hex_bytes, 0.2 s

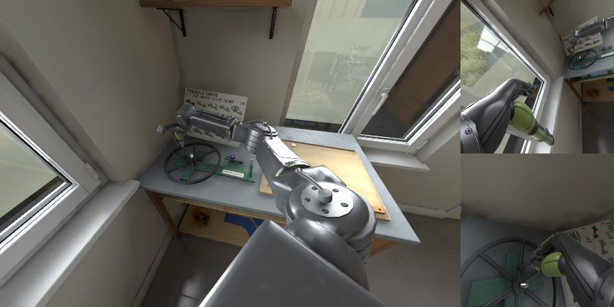R -243 480 598, 2 100 1, -68 1 73, 0, tips 13 43 124, 23 48 124, 6 50 124, -10 42 59, -21 40 54. L -319 117 -161, -10 97 24, 35 26 -90, 96, tips 15 12 123, 21 -106 124, 4 -106 125, -13 -107 122, -28 -104 102. Base. Head -48 42. Camera 617, 0 67 74, 100 0 0

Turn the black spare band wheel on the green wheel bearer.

88979A7FC7F380A7EBFF28008008008008008008008008008008008008008008008067FD7FF8008008000008008008008008008008008008008008008008008008008007FF7FD800800
